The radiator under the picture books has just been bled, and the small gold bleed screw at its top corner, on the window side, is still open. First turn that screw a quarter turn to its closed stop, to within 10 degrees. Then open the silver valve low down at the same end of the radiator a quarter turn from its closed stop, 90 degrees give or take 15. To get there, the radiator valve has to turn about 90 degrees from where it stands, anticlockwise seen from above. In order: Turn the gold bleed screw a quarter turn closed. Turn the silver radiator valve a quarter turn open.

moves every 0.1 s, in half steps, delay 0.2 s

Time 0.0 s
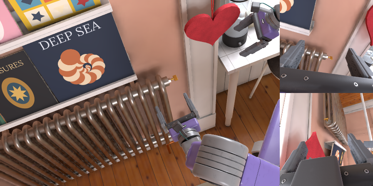C560 R542733417432573504505510401094e629653370 L480743369466508594593490535094e509667292

hold
R500504500 L500504500
R500514500e500514500 L500514500e500514500
R500526500e500528498 L500526500e502526498
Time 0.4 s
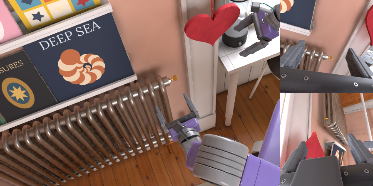C560 R542733417432573504505510401094e629653370 L480743369466508594593490535094e509667292

R500538500e500538500 L500538500e500538500
R500546500e499540504 L500546500e495544503
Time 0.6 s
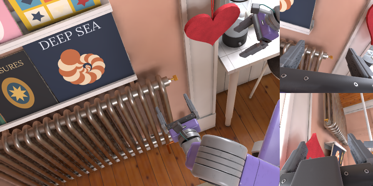C560 R542736417432573504505510401094e629656370 L480746369466508594593490535094e509670292

R500550500e499542506 L500550500e493548505
R500546500e499542504 L500548500e495546503
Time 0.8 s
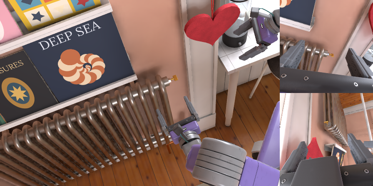C560 R542742417432573504505510401094e629661371 L480751369466508594593490535094e508675293

R500542500e500540502 L500542500e498542500
R500540500e500540500 L500540500e500540500
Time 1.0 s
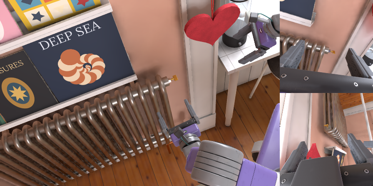C560 R542747417432573504505510401094e629665371 L480757369466508594593490535094e508680293

R500540500e500540500 L500540500e502540500
R500540500e500540500 L500540500e502540500
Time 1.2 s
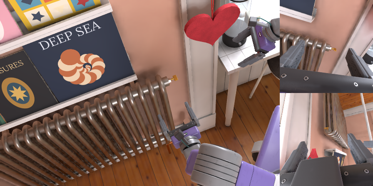C560 R542751417432573504505510401094e629670372 L480761369466508594593490535094e508685293

R500540500e500540500 L500538500e500538498
R500538500e500540498 L500538500e502538498
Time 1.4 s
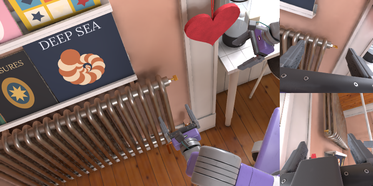C560 R542757417432573504505510401094e629674372 L480767369466508594593490535094e508689293

R500538500e500540498 L500538500e502540498
R500540500e500540498 L500540500e500540500
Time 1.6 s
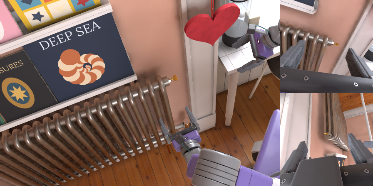C560 R542760417432573504505510401094e629679371 L480770369466508594593490535094e508694293

R500540500e500540500 L500540500e500540500
R500536500e500540498 L500536500e502538498
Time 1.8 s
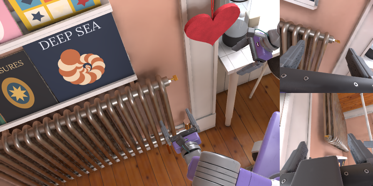C560 R542765417432573504505510401094e629683371 L480774369466508594593490535094e508698293

R500528500e501540492 L500528500e509530493
R500516500e501526492 L500516500e509518493
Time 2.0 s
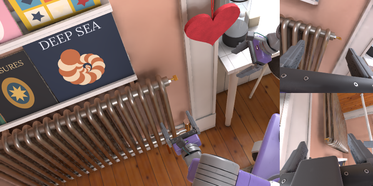C560 R542769417432573504505510401094e629688371 L479778369466508594593490535094e508702293

R500504500 L500504500
hold
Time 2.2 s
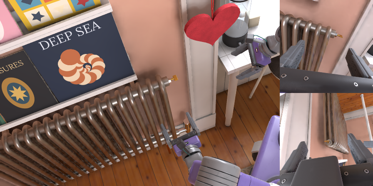C560 R542771417432573504505510401094e629691370 L480780369466508594593490535094e509705292

hold
hold
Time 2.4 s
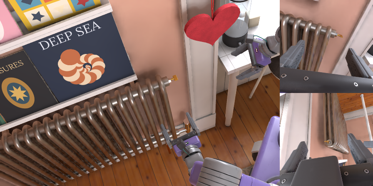C560 R542771417432573504505510401094e629691370 L480780369466508594593490535094e509704292

hold
R487512504509494493495
R470522507518486489484
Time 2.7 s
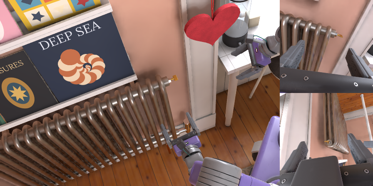C560 R542771417432573504505510401094e629691370 L480780369466508594593490535094e509704292

R450534510529476485500
R435542512537470482473
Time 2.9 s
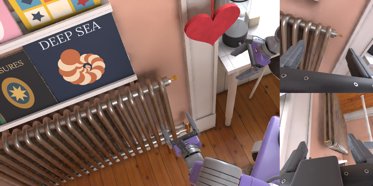C560 R538773418435576506511517402094e626690373 L480780369466508594593490535094e509704292

R427546514542468489500
R427544514543466497476
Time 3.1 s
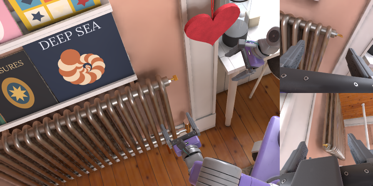C560 R533777419438578508520526405087e619689380 L480780369466508594593490535094e509704292

R437532512538470502500
R450522510531478507500
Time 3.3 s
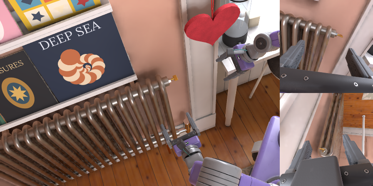C560 R523783421439578514536543417056e611689387 L480780369466508594593490535094e509704292

R454518507529480509490
R448518508530474515500
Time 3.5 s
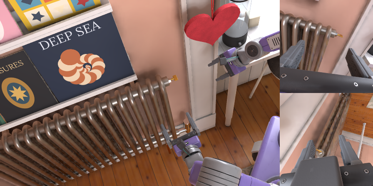C560 R519785422437576517541551424056e607691392 L480780369466508594593490535094e509704292

R440518508535470522489e446518544
R440514504536468528500
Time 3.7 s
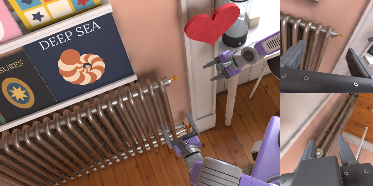C560 R514787423433572520545560434046e602692397 L480780369466508594593490535094e509704292

R443508499535466532495
R455506503531468535500
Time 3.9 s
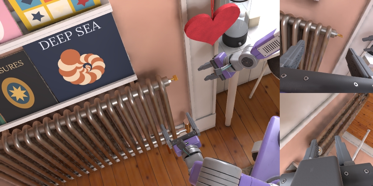C560 R505789423422559520545575452035e596695402 L480780369466508594593490535094e509705292

R460500497528468537500
R464496494526470541500
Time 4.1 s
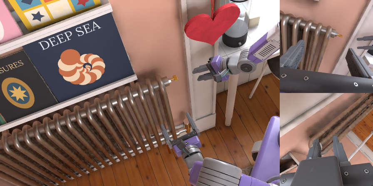C560 R501790424415550517542583464030e590699408 L480780369466508594593490535094e509705292

R469494493525470543500
R474494496522474540500
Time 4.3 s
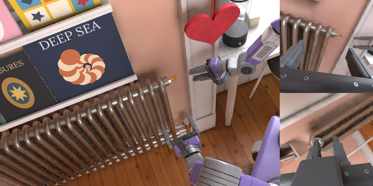C560 R497789423407535511532592478030e586704415 L480780369466508594593490535094e509705292

R479494494516478535500
R485496493514484527500
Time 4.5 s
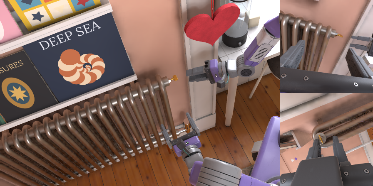C560 R493789422402520502519598489030e582711421 L480780369466508594593490535094e509705292

R493498495511488520500
R496498497506494513500
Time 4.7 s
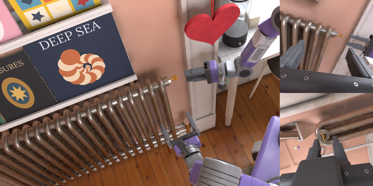C560 R491788422400507496508600496030e579716424 L480780369466508594593490535094e509705292

hold
hold
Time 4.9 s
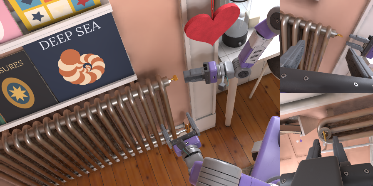C560 R491788421400501492501600500030e578719426 L480780369466508594593490535094e509705292

R490498500500500500496
R478496498500500500489
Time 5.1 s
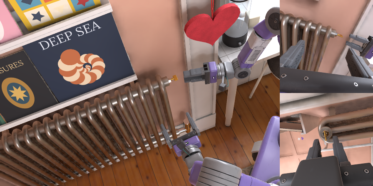C560 R490788421400500492500600500030e578719426 L480780369466508594593490535094e509705292

R470496497
R468496497500502500486
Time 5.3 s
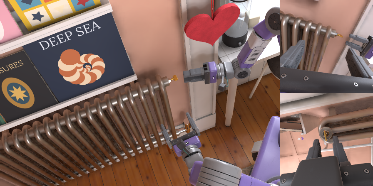C560 R489788421400500492500600500030e577719426 L480780369466508594593490535094e509705292

R472498497
R478500498
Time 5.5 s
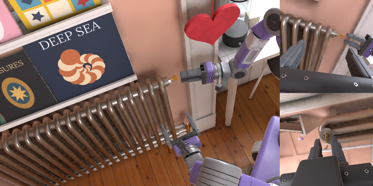C560 R486787421400500492500600500015e575719426 L480780369466508594593490535094e509705292

R486500500
R490500500
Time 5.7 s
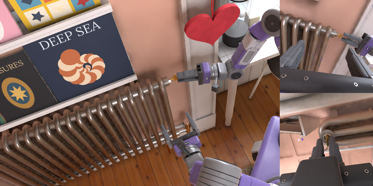C560 R482787420400500493500600500016e574720426 L480780369466508594593490535094e509705292

hold
R498500500
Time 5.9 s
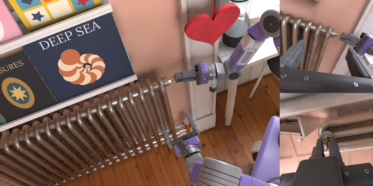C560 R481787420400500493500600500016e574720426 L480780369466508594593490535094e509705292

R500500500500500500484
hold
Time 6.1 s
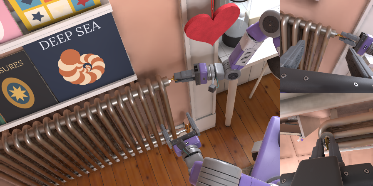C560 R481787420400500493500600500016e573720426 L480780369466508594593490535094e509705292

hold
hold
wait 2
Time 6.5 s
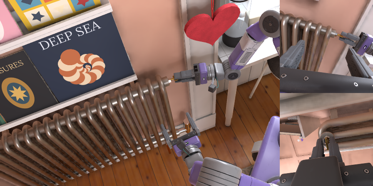C560 R481787420400500493500600500013e573720426 L480780369466508594593490535094e509705292

hold
hold
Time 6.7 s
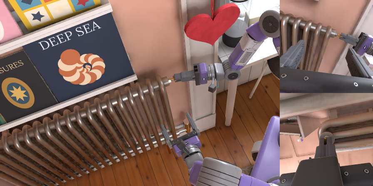C560 R481787420400500493500600500004e573720426 L480780369466508594593490535094e509705292

hold
hold
R500496500
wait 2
R500496500478500498500
R500496500452500496500
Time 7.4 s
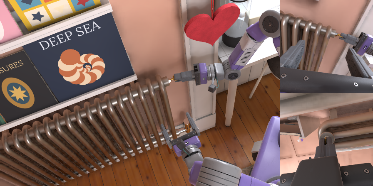C560 R481787420400500493500600500004e573720426 L479780369466508594593490535094e509705292

R500496500426500496500
R500496500407500497500
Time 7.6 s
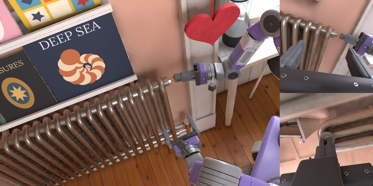C560 R481787420400502493504597476004e575720426 L480780369466508594593490535094e509705292

R500496500399502497500
R500496500395502497500
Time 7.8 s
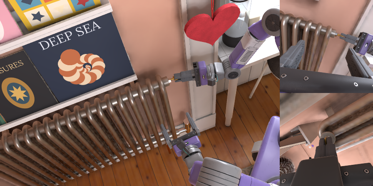C560 R481787421400503492507581442006e577721427 L480780369466508594593490535094e509705292

R500496500399502497500
R500496500407502499500
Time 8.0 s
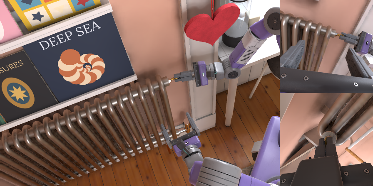C560 R481787421400503492508561421006e579722429 L480780369466508594593490535094e509705292

R500496500427502498500
R500496498447502499500e503508507
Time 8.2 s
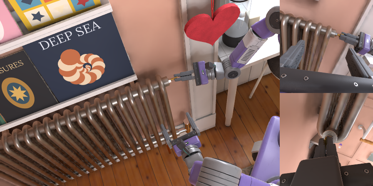C560 R481787421400502491509523403006e580724430 L479780369466508594593490535094e509705292

R500498500464504500500
R500498498475504502500
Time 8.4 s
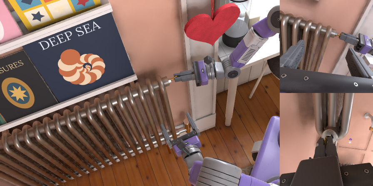C560 R481787421400502491509509401007e581724431 L480780369466508594593490535094e509704292

hold
hold
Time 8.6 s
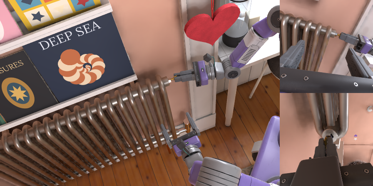C560 R481787421400501492508500400007e581725431 L480780369466508594593490535094e509704292

R500498498498502502515
hold
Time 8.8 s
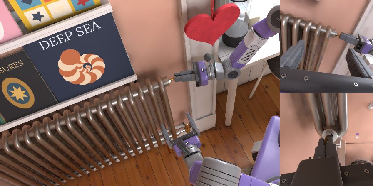C560 R481787421400501492508499400007e581725432 L480780369466508594593490535094e509705292

hold
hold
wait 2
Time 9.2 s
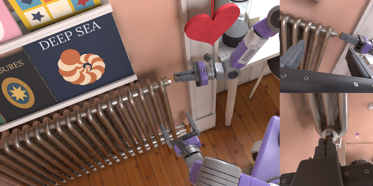C560 R481787421400500492508499400016e581725432 L480780369466508594593490535094e509704292

R504502503
R518502501
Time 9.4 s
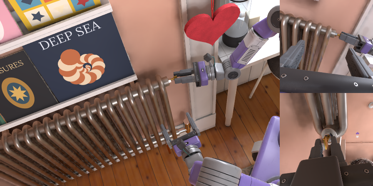C560 R480786420400500492508499400022e581725432 L480780369466508594593490535094e509704292

R533504499
R545514495503502496503
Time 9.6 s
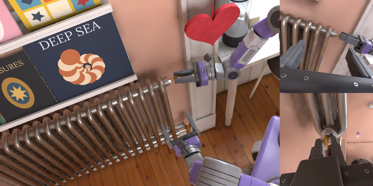C560 R481787420400500493507499400022e582725432 L480780369466508594593490535094e509705292

R548530490506500489507
R528560488516494474500
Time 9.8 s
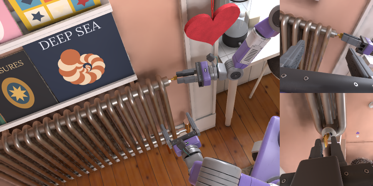C560 R486787420400500493507499400022e585724432 L480780369466508594593490535094e509705292

R504590487525486462513
R497606483526482456500
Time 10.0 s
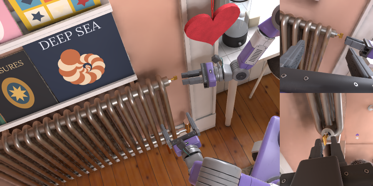C560 R491794419401510492509504400029e585723431 L480780369466508594593490535094e509705292

R503610484526482454506
R508612487526480454500
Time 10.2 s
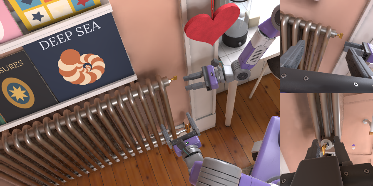C560 R490803417403523488514510402035e582724431 L480780369466508594593490535094e509705292

R508612487526476456507e449518491
R508614487525472458500e440526492
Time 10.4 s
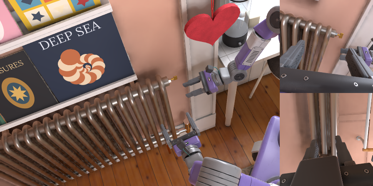C560 R491815416410541485524516404041e577726431 L480780369466508594593490535094e509704292

R508614491525472458506
R507616495527470460500e447552501
